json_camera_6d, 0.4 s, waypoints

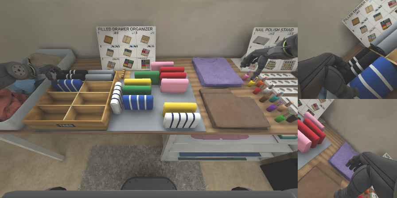R 419 -121 472, 1 64 77, 0 -77 64, 63, tips 12 1 105, 18 77 106, 4 77 106, -10 77 102, -23 78 90. L -502 -120 626, 5 41 91, -2 91 -41, 47, tips 13 -9 105, 18 -69 106, 3 -69 106, -10 -70 103, -23 -69 92. Base. Head 0 50. Camera 548, 0 -64 -77
{"right": {"position": [0.419, -0.121, 0.472], "rotation": [-1.000, 0.003, 0.005, 0.001, -0.771, 0.637], "gripper": 0.063, "thumb": [0.012, 0.001, 0.105], "index": [0.018, 0.077, 0.106], "middle": [0.004, 0.077, 0.106], "ring": [-0.010, 0.077, 0.102], "little": [-0.023, 0.078, 0.090]}, "left": {"position": [-0.502, -0.120, 0.626], "rotation": [0.998, -0.006, -0.054, -0.017, 0.911, -0.412], "gripper": 0.047, "thumb": [0.013, -0.009, 0.105], "index": [0.018, -0.069, 0.106], "middle": [0.003, -0.069, 0.106], "ring": [-0.010, -0.070, 0.103], "little": [-0.023, -0.069, 0.092]}, "base": [0.000, 0.000, 0.000], "head": [0.001, 0.879]}

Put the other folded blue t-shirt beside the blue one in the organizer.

{"right": {"position": [0.419, -0.121, 0.471], "rotation": [-1.000, 0.001, 0.004, 0.001, -0.771, 0.636], "gripper": 0.062, "thumb": [0.013, 0.002, 0.105], "index": [0.018, 0.077, 0.105], "middle": [0.004, 0.077, 0.106], "ring": [-0.010, 0.077, 0.102], "little": [-0.023, 0.078, 0.091]}, "left": {"position": [-0.353, -0.109, 0.581], "rotation": [0.999, -0.007, -0.036, -0.008, 0.918, -0.396], "gripper": 0.063, "thumb": [0.013, -0.001, 0.105], "index": [0.018, -0.077, 0.106], "middle": [0.003, -0.077, 0.106], "ring": [-0.010, -0.078, 0.102], "little": [-0.023, -0.078, 0.090]}, "base": [0.000, 0.000, 0.000], "head": [0.001, 0.879]}
